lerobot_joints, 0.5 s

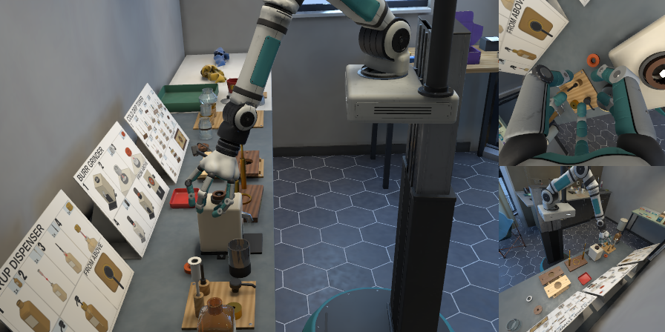R joints -41 45 107 2 0 -146, 524 407 192, 35 30 -89, -93 -3 -38, 55, tips 0 -35 147, 34 -11 147, 21 29 147, -21 28 147, -34 -11 147. Torso joints 890. Base. Camera 213 1560 864, 15 -89 -43, -99 -14 -4
{"j1.pos": -41.2, "j2.pos": 45.3, "j3.pos": 107.4, "j4.pos": 2.4, "j5.pos": -0.4, "j6.pos": -146.3, "grip.pos": 35, "thumb_x.pos": 0.0, "thumb_y.pos": -35.3, "thumb_z.pos": 146.9, "index_x.pos": 34.2, "index_y.pos": -10.8, "index_z.pos": 146.9, "middle_x.pos": 21.2, "middle_y.pos": 28.7, "middle_z.pos": 146.5, "ring_x.pos": -20.9, "ring_y.pos": 28.5, "ring_z.pos": 146.7, "little_x.pos": -33.7, "little_y.pos": -11.1, "little_z.pos": 146.5, "t1.pos": 889.5, "forward.pos": 0.0, "left.pos": 0.0, "turn_left.pos": 0.0}

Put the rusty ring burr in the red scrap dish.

{"j1.pos": -34.1, "j2.pos": 44.6, "j3.pos": 100.1, "j4.pos": 0.1, "j5.pos": 34.4, "j6.pos": -144.0, "grip.pos": 34, "thumb_x.pos": 0.0, "thumb_y.pos": -35.4, "thumb_z.pos": 146.9, "index_x.pos": 34.3, "index_y.pos": -10.8, "index_z.pos": 146.8, "middle_x.pos": 21.3, "middle_y.pos": 28.7, "middle_z.pos": 146.5, "ring_x.pos": -20.8, "ring_y.pos": 28.4, "ring_z.pos": 146.7, "little_x.pos": -33.7, "little_y.pos": -11.2, "little_z.pos": 146.4, "t1.pos": 889.5, "forward.pos": 0.0, "left.pos": 0.0, "turn_left.pos": 0.0}
